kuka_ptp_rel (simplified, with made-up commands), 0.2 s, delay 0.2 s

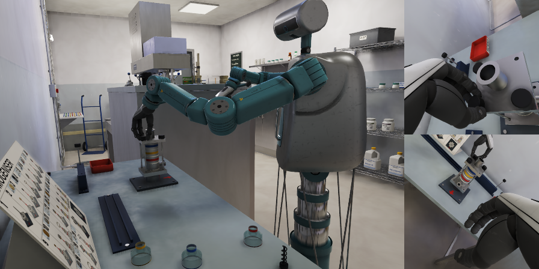R joints 96 55 -83 127 77 -63 31, 421 -128 258, 0 0 -100, 70 71 0, 38, tips 14 20 124, 24 73 125, 7 73 125. L joints 65 31 -37 74 46 -78 9, 641 260 207, 0 1 -100, -97 24 1, 16, tips 17 -32 124, 24 -62 125, 6 -63 125. Torso joints 366. Base. Camera 90 1162 393, 32 -93 -18, -95 -32 -3

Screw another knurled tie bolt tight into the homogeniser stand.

R: PTP_REL {A1 -0.20, A2 0.06, A3 -0.13, A4 0.03, A5 -0.22, A6 0.17, A7 -0.01}
L: PTP_REL {A1 -4.36, A2 -0.72, A3 2.62, A4 8.88, A5 -14.07, A6 -1.48, A7 21.52}
L: GRIP(21.5)
L: SET_thumb({thumb_x -0.2, thumb_y 1.0, thumb_z 0.1})
L: SET_index({index_x -0.1, index_y -2.4, index_z 0.1})
L: SET_middle({middle_x 0.0, middle_y -1.8, middle_z 0.2})
SET_torso({t1 1.4})
